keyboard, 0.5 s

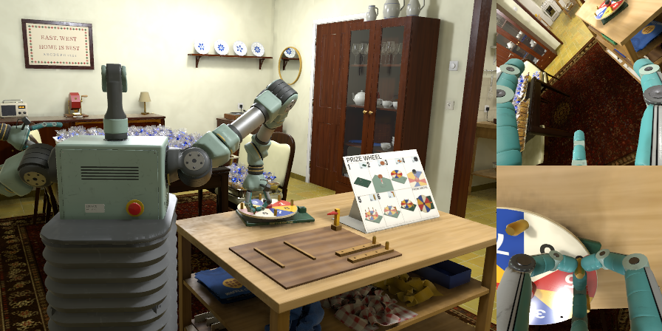R 33 514 1605, -1 100 0, -100 -1 2, 6, tips 0 -11 132, 11 5 132, -9 6 132. L -718 275 1608, 82 35 46, 41 21 -89, 142, tips 0 82 147, 71 -41 147, -71 -41 147. Base. Camera 572, 0 20 98, 100 -2 0

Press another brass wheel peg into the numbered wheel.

R> a1 f16 index -1 2 0 middle 0 -1 0
